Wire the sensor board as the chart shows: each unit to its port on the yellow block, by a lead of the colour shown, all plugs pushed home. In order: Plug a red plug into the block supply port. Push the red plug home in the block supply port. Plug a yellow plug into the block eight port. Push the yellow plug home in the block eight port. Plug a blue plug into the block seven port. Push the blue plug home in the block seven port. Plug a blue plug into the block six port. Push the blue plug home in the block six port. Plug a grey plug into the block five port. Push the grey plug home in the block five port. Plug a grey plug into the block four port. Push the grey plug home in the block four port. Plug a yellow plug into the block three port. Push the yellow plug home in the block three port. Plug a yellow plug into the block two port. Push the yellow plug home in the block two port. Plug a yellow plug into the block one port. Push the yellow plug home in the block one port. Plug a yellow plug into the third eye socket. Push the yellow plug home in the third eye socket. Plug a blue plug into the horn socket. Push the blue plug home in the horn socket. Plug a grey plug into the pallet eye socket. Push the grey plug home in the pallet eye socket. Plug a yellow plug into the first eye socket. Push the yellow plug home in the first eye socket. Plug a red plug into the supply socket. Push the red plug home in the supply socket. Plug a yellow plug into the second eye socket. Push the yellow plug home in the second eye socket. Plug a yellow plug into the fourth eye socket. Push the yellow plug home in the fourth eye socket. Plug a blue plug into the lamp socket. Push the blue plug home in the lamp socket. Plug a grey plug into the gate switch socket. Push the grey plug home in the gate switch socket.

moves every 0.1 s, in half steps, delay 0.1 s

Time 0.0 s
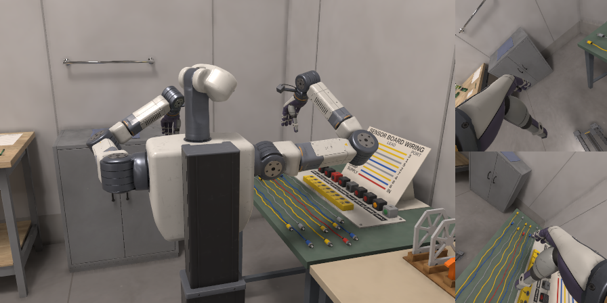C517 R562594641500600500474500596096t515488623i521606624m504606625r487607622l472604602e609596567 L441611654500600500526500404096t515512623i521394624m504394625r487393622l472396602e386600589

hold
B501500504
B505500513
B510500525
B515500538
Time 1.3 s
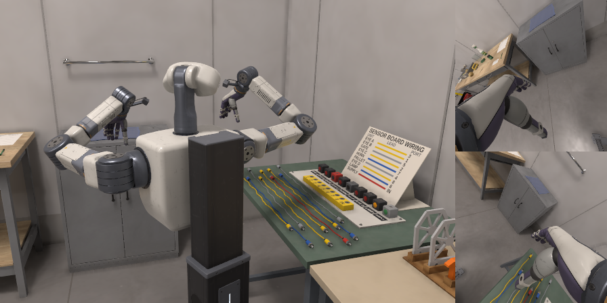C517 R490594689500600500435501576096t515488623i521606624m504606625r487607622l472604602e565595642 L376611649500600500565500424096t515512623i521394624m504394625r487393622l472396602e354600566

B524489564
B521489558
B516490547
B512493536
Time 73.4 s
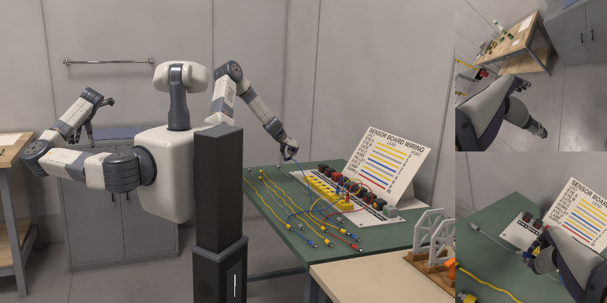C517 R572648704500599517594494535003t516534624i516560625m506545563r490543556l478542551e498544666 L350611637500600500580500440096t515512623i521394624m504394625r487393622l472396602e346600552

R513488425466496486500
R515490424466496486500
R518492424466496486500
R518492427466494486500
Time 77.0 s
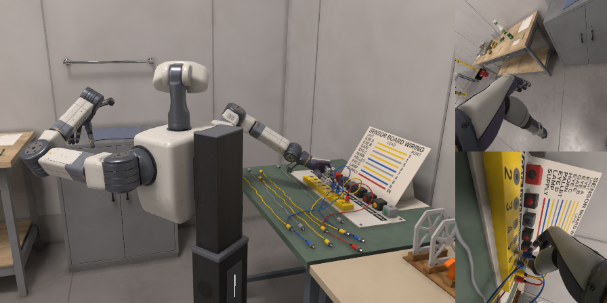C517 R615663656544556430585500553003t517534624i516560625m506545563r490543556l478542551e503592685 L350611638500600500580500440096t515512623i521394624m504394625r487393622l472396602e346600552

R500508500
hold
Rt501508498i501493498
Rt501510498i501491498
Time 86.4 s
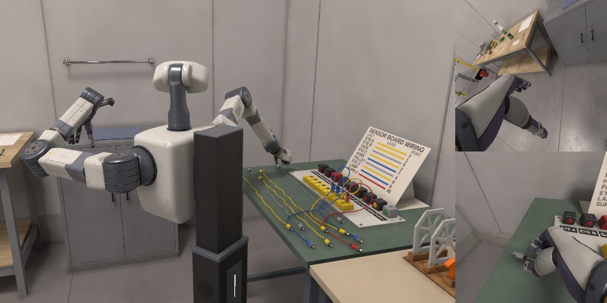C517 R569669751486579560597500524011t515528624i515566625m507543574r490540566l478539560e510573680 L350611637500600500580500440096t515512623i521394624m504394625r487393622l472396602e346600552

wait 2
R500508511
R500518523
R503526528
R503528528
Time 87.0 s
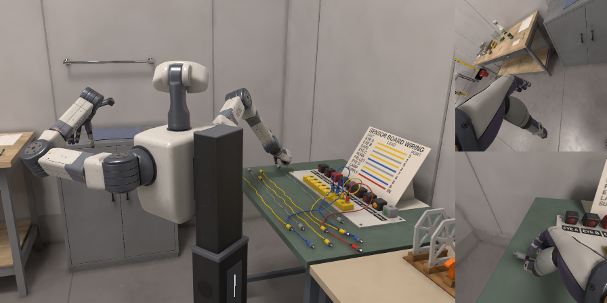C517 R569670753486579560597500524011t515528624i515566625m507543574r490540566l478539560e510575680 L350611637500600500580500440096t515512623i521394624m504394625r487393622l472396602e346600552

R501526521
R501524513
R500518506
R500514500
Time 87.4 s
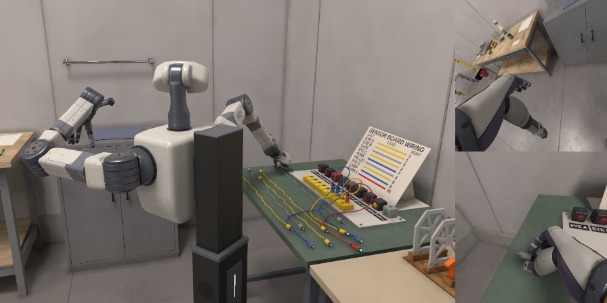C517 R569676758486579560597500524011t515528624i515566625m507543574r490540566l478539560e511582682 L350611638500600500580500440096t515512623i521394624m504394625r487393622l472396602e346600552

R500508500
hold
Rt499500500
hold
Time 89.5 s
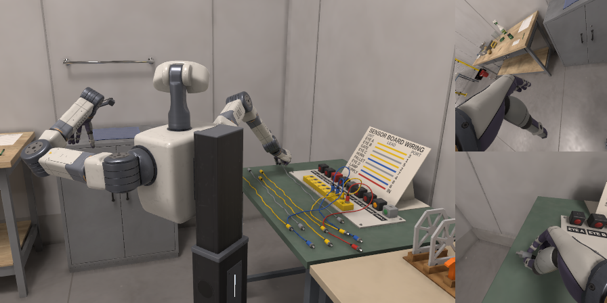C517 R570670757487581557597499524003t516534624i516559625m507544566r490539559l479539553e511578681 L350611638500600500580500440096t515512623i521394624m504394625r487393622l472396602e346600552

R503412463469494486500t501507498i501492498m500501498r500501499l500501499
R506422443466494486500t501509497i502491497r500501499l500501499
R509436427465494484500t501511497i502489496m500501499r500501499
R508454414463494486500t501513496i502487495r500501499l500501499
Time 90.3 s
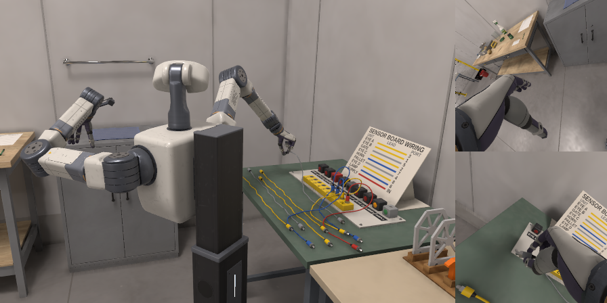C517 R573647723504600509593493535003t516534624i517559625m507545563r490542556l478542551e501548669 L350611637500600500580500440096t515512623i521394624m504394625r487393622l472396602e346600552

R507492404463494486500
R507490401463494486500
R508492402466494486500t502515495i502485494
R509492404466494486500t502510497i501491497
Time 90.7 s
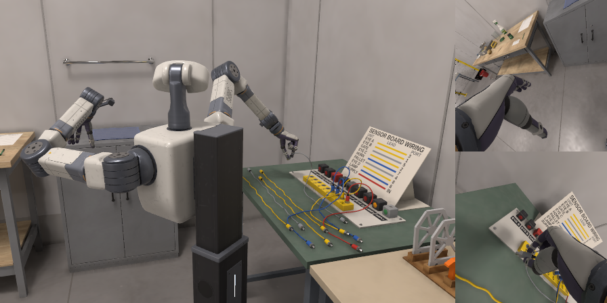C517 R575645704514598487591492540003t516534624i517559625m507545563r490543556l478542551e495545667 L350611637500600500580500440096t515512623i521394624m504394625r487393622l472396602e346600552

R512494404463496486500t501508498i500492498
R523496407463496486500t501507498i500493498
R536498411465494484500
R554502424465494484500
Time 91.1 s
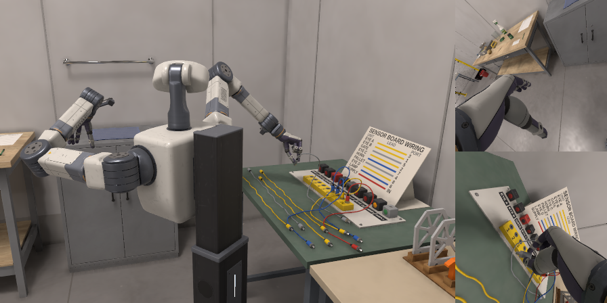C517 R579644683525589463589494546004t516534624i516559626m507545563r490543556l478542551e488546669 L349611637500600500580500440096t515512623i521394624m504394625r487393622l472396602e346600552

R571506436465494484500t501509498i501491497
R585512453465494487500t501508498
R591518467466494486500t502510497i502490496
R588530478468496484500t502512496i502488496
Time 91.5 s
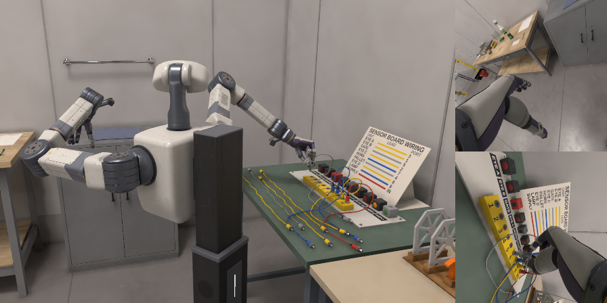C517 R595645670536574443586497551003t516534624i516559625m507545563r490543556l478542551e491557676 L349611637500600500580500440096t515512623i521394624m504394625r487393622l472396602e346600552

R578540482469496486500t501514495i502487495
R557548489476496490500t501516495i502485495
R535550493486496494500t501517494i503483493
R517542497
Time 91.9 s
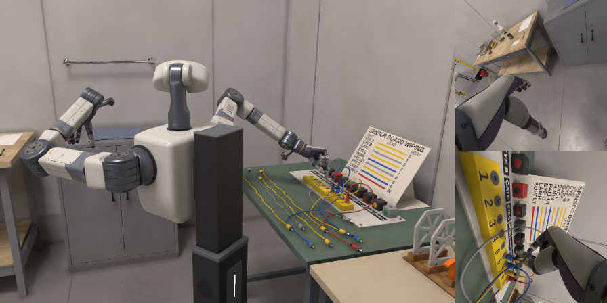C517 R610653666544558431584501554003t517534624i516559625m507545563r490543556l478542551e501575682 L350611638500600500580500440096t515512623i521394624m504394625r487393622l472396602e346600552

R506530500499498499500t501511497i502488496
R501516501t501507498i501493498
hold
R500500500501500499500
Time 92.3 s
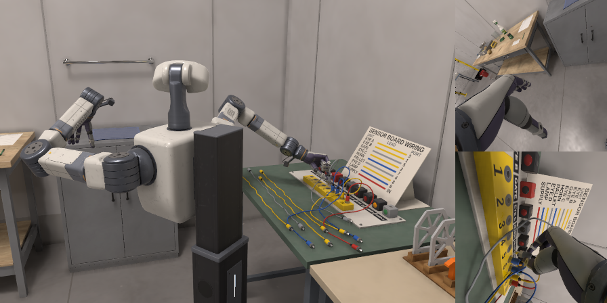C517 R612659665545556430584501554003t517534624i516559625m507545563r490543556l478542551e502584684 L350611637500600500580500440096t515512623i521394624m504394625r487393622l472396602e346600552

hold
R499500501
hold
hold
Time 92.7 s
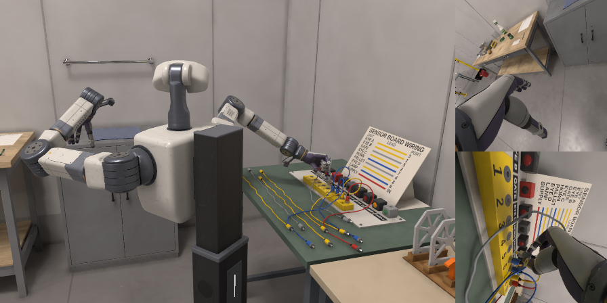C517 R612659665545556431584500554003t517534624i516559625m507545563r490543556l478542551e502584684 L350611637500600500580500440096t515512623i521394624m504394625r487393622l472396602e346600552

Rt499508498i501492498
hold
hold
hold
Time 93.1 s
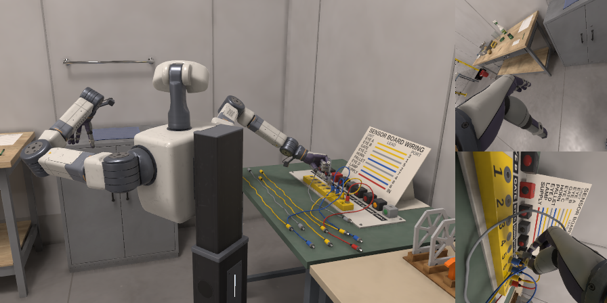C517 R612659665545556431584500554003t516534624i516559626m507545563r490543556l478542551e502584684 L350611637500600500580500440096t515512623i521394624m504394625r487393622l472396602e346600552

Rt500509498i502491497
hold
R501506501501500501500
R501514504504500501500
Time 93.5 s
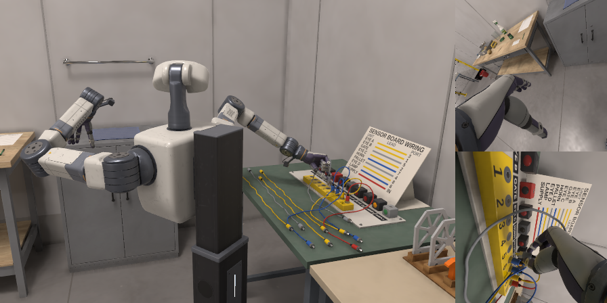C517 R612659666545556431584500554003t515534625i516559626m507545563r490543556l478542551e502584684 L350611637500600500580500440096t515512623i521394624m504394625r487393622l472396602e346600552

R501518504
R501518501503500500500
R500516500
R500512500
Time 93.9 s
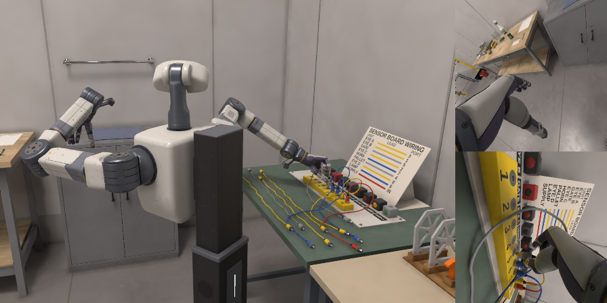C517 R612663666545558432584499554003t515534625i516559626m507545563r490543556l478542551e503587684 L350611638500600500580500440096t515512623i521394624m504394625r487393622l472396602e346600552

R500508500
R500506500
R500506500t501510497i501490497
Rt502512496i501488496
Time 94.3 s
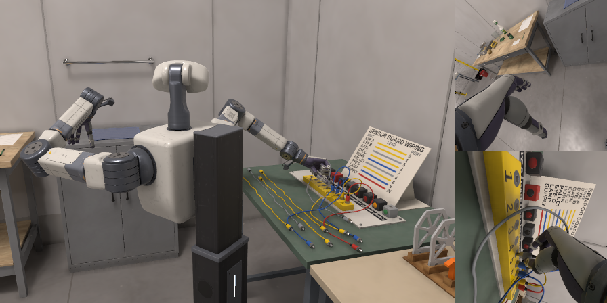C517 R612664666545558432584499554003t514534625i516559626m507545563r490543556l478542551e503588685 L349611637500600500580500440096t515512623i521394624m504394625r487393622l472396602e346600552

Rt503513495i502486495
Rt503515495i503484494
Rt503516495i503482494
Rt503518494i503481493
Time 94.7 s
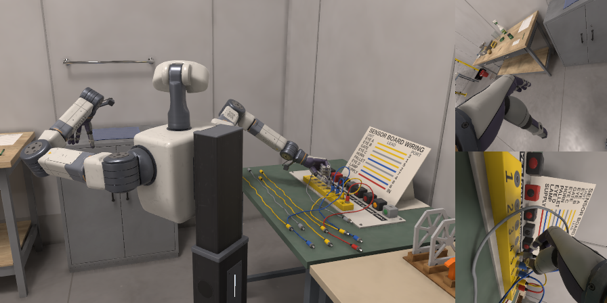C517 R612664666545558432584499554002t513535624i516559626m507545563r490543556l478542551e503588685 L349611637500600500580500440096t515512623i521394624m504394625r487393622l472396602e346600552

hold
hold
R500498497
R500492497
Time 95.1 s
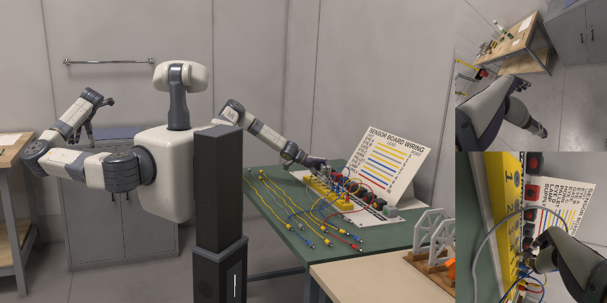C517 R612664666545558432584499554002t514535624i517559626m507545563r490543556l478542551e503588685 L349611637500600500580500440096t515512623i521394624m504394625r487393622l472396602e346600552

R499488499
R500488500t503512496i501486495
Rt502508498i500491497
hold
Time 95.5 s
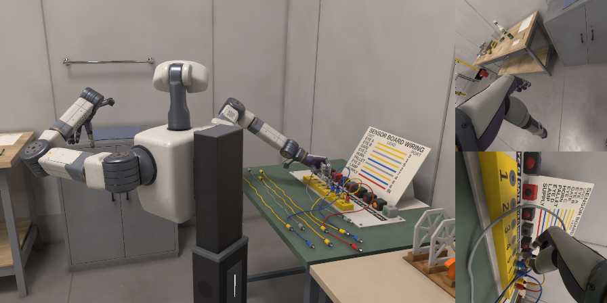C517 R612662666545558432584499554002t514535624i516559626m507545563r490543556l478542551e502587684 L350611637500600500580500440096t515512623i521394624m504394625r487393622l472396602e346600552

R500500500
hold
hold
R500500500509500497500
R500502500516500496500
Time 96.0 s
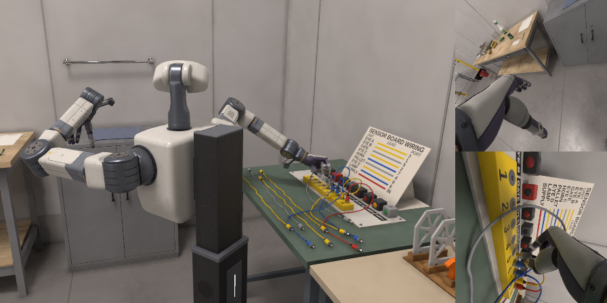C517 R612662666545558432584499554003t514534625i516559626m507545563r490543556l478542551e503586684 L350611637500600500580500440096t515512623i521394624m504394625r487393622l472396602e346600552

R500504500516500496500
R499508499511500497500
R499506499507500499500
R500506500
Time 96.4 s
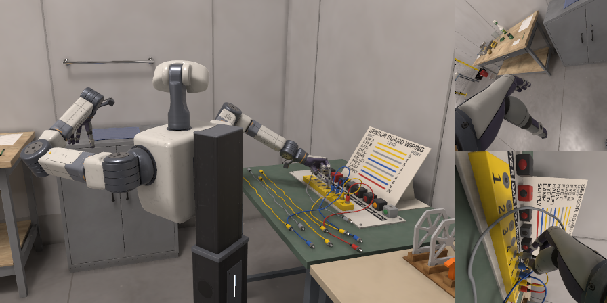C517 R612663666546564438584491554003t514534625i516559626m507545563r490543556l478542551e498594686 L350611638500600500580500440096t515512623i521394624m504394625r487393622l472396602e346600552

R501506501
R500506500
hold
R500504500
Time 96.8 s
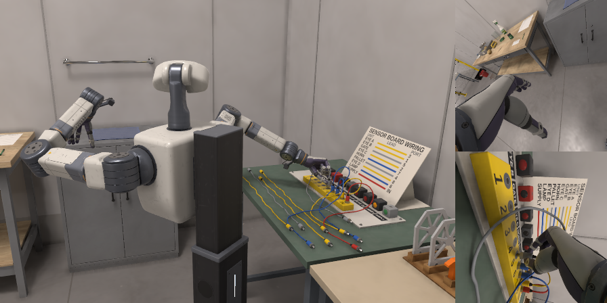C517 R612664666546564439584490554003t514534625i516559626m507545563r490543556l478542551e498594686 L350611637500600500580500440096t515512623i521394624m504394625r487393622l472396602e346600552

Rt502510497i502489497
Rt502512496i502488496
Rt503514496i503486495
Rt503515495i503484494
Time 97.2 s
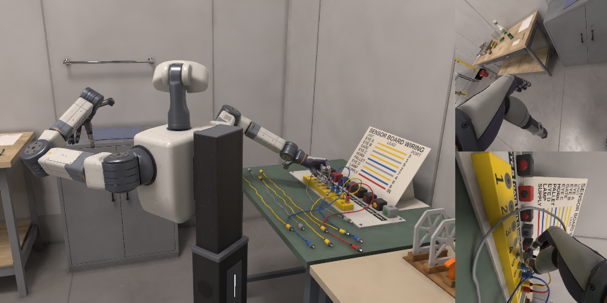C517 R612664666547564439584490554003t513534624i516559626m507545563r490543556l478542551e498595686 L350611637500600500580500440096t515512623i521394624m504394625r487393622l472396602e346600552

Rt503517494i502482493
R500502500t503519493i502481492
hold
R501504499t503513496i502486495
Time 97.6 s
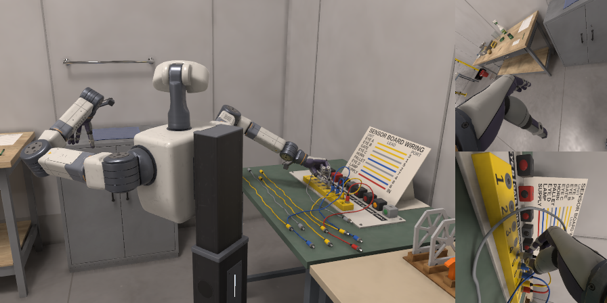C517 R612664666546564439584490554002t513535624i516559626m507545563r490543556l478542551e498595686 L350611637500600500580500440096t515512623i521394624m504394625r487393622l472396602e346600552

R500506497t502509498i501491497
R500508497i502490497
R501510499t503512497i502488496
Rt503514495i502486495
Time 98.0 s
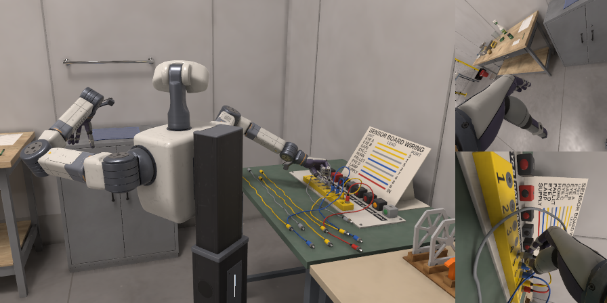C517 R612665666547564439584490554003t513534624i516559626m507545563r490543556l478542551e498596686 L349611637500600500580500440096t515512623i521394624m504394625r487393622l472396602e346600552

Rt504515495i503484494
Rt504517494i503482493
Rt504518494i503481493
Rt503514496i502485495
R500504500t501505499i501495499
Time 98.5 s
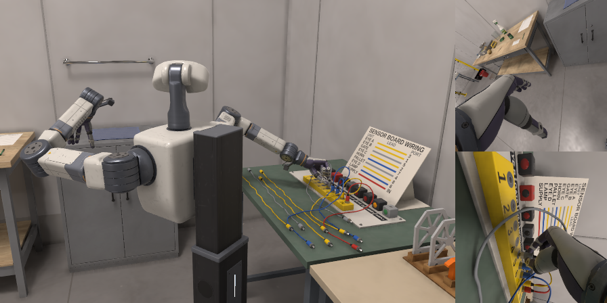C517 R612665666547564439584490554002t512535624i516559626m507545563r490543556l478542551e498596686 L349611637500600500580500440096t515512623i521394624m504394625r487393622l472396602e346600552

R501500499t500499500i500501500
R501492496t500497500i500503500
R501482496t501495500i500505500
R501474496t502495500i500505500m500499505r500498504l500499504
R500476494i499503499m500499504r500499503l500499503
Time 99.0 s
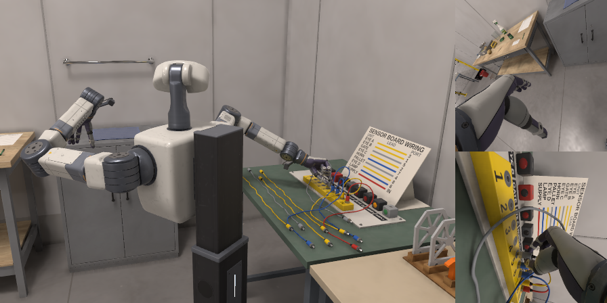C517 R612664666546564439584491554007t512532624i516562626m507545563r490543556l478542551e498594686 L350611638500600500580500440096t515512623i521394624m504394625r487393622l472396602e346600552

R499486496m499499507r500498507l501498506
R500496500t501500500l501499503
Rm500501504r500500504l500500503
Ri500499500m500500502r500500502l500500502
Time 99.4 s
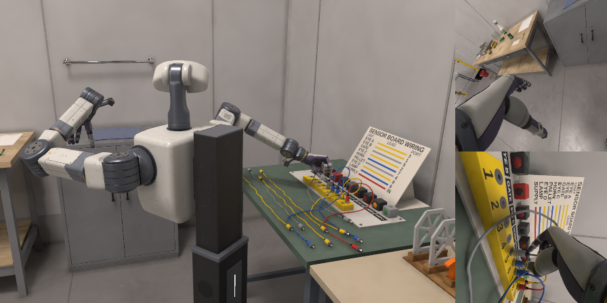C517 R612660665546564439584490554011t514528624i515566625m506543570r490541562l478540556e498592686 L350611637500600500580500440096t515512623i521394624m504394625r487393622l472396602e346600552

Rm500500502r500500502
Rm500500502
Rt500505500i500496500m500500503r500499502l501499502
R499498501
Rt500505500i500496500
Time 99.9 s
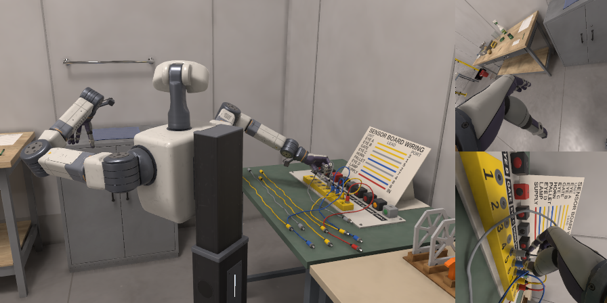C517 R612660665546564439584490554009t515530624i515564625m506544573r490540565l478539559e498592686 L350611637500600500580500440096t515512623i521394624m504394625r487393622l472396602e346600552

Rt500505500i500496500
Rt500504500i500496500
R500504500t500505500i500495500
R501508501t500505500i500495500
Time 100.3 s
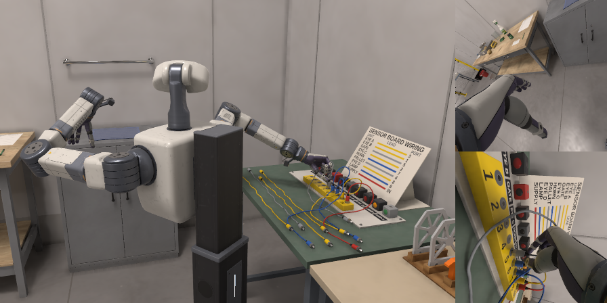C517 R612660665546564439584491554000t515536625i516559625m506544574r490540566l479539560e498591686 L350611637500600500580500440096t515512623i521394624m504394625r487393622l472396602e346600552

R501510501t500505500i500501500
R500512500t501503499i501496499
R501514499t502510497i502489497m500500498r500501498l500501498
R500518500t503508497i502489497m500500497r500500497
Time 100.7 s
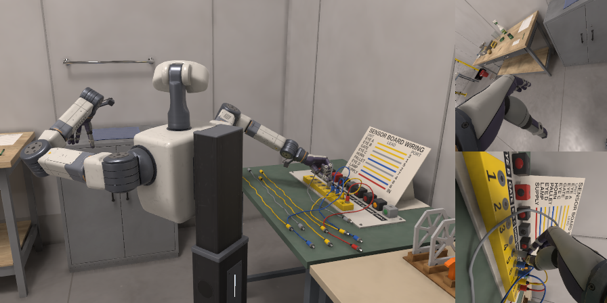C517 R612662665547564439584490554000t513540625i516559626m506544574r490540566l479539560e498593686 L349611637500600500580500440096t515512623i521394624m504394625r487393622l472396602e346600552

R500520500m500500497l501500497
R500522500m500500497r500500497l501500498
Rr500501498
hold
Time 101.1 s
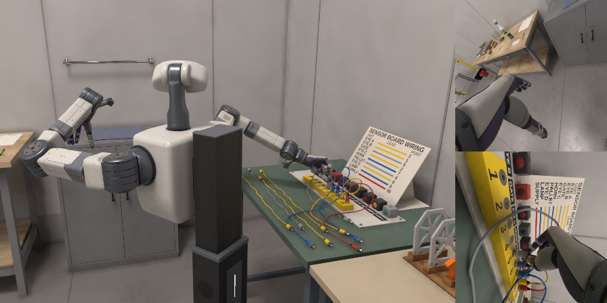C517 R612662665547563439584489554000t512541624i516558626m506544571r490540563l479539557e498595686 L349611637500600500580500440096t515512623i521394624m504394625r487393622l472396602e346600552

hold
R500520503
R501520504
R500520506
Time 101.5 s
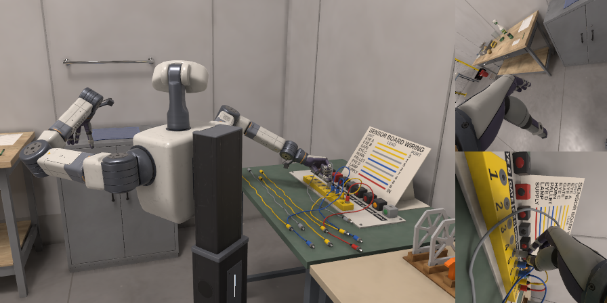C517 R612662665548563439584489554000t512541624i516559626m506544570r490541562l479539556e498595686 L349611637500600500580500440096t515512623i521394624m504394625r487393622l472396602e346600552

R499520504
R496520501
R496520499
R499520496
